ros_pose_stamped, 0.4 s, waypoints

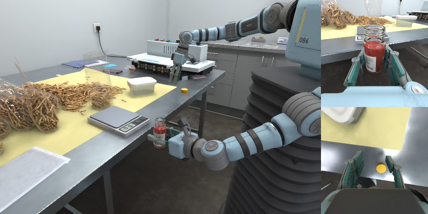R 336 -566 834, 18 -5 -98, -61 -79 -8, 60. L 544 -89 788, 46 -86 -21, -88 -47 0, 41. Camera 687 508 1173, -22 -88 -41, -97 24 2
right_pose: {position: {x: 0.3356, y: -0.5657, z: 0.8342}, orientation: {x: -0.940, y: 0.327, z: -0.092, w: 0.008}}
right_gripper: {position: 0.0603}
left_pose: {position: {x: 0.5442, y: -0.0890, z: 0.7883}, orientation: {x: 0.667, y: -0.400, z: 0.538, w: 0.325}}
left_gripper: {position: 0.0409}

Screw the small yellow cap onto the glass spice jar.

right_pose: {position: {x: 0.2812, y: -0.5535, z: 0.8232}, orientation: {x: -0.887, y: 0.461, z: 0.000, w: -0.001}}
left_pose: {position: {x: 0.5444, y: -0.0890, z: 0.7886}, orientation: {x: 0.667, y: -0.400, z: 0.539, w: 0.324}}
left_gripper: {position: 0.0150}
